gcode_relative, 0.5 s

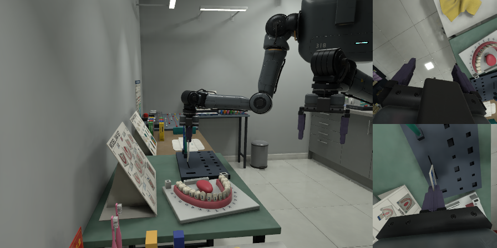R 209 -618 166, 1 -4 -100, -44 90 -4, 3. L 462 -33 299, 0 0 -100, 0 -100 0, 94. Base. Camera 1256 -12 467, -85 -50 -18, -51 86 -1

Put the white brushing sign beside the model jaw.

T1 G91 G1 X47.3 Y40.7 Z1.4 A-3.2 B-1.2 C-19.2 S0.3
